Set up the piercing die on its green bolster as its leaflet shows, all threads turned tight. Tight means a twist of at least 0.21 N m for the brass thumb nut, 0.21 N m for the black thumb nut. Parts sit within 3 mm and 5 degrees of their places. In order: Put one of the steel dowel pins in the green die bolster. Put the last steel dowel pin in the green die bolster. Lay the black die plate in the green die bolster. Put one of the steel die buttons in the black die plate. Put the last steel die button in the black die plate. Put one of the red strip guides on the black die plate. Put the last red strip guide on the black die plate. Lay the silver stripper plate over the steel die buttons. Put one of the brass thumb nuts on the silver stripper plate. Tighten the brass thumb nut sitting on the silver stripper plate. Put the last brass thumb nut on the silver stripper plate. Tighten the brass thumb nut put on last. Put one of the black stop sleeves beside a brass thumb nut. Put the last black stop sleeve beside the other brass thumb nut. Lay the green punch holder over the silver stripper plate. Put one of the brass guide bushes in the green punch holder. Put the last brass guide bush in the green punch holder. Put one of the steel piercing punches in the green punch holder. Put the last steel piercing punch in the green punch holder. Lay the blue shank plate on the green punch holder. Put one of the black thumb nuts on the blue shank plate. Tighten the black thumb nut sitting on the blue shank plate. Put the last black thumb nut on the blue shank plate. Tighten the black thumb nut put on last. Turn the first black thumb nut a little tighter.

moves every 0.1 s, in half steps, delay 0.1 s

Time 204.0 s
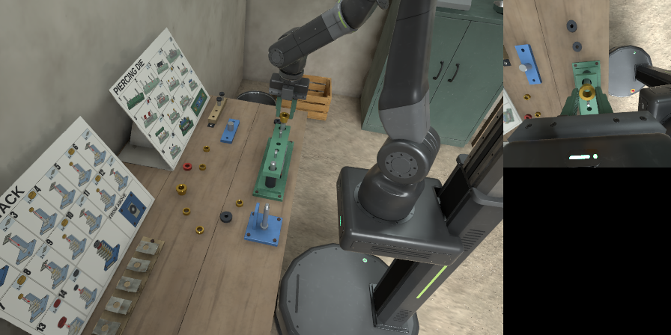C544 R534660472500600500598500479031e572531426

R499504498
R499508498
R499510498
R502510499
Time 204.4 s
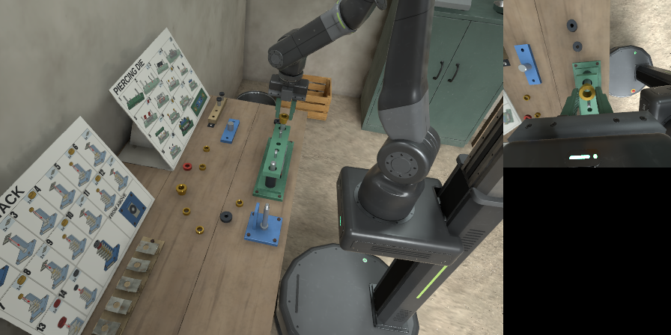C544 R534661473500600500598500479031e571532426

R502508499
R500508500
R499510498
R499510498
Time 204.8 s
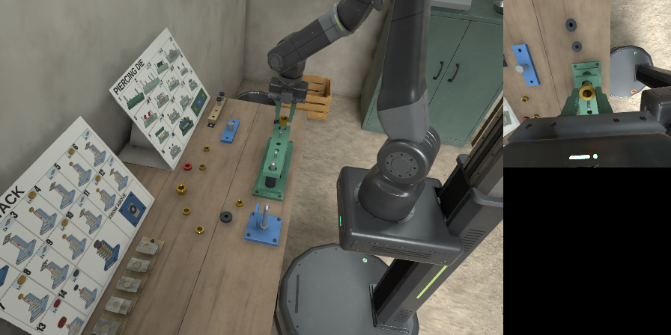C544 R534663473500600500598500479031e569532428

R499508498
R499508498501502502500
R499510498501508502500
R499510498500516500500
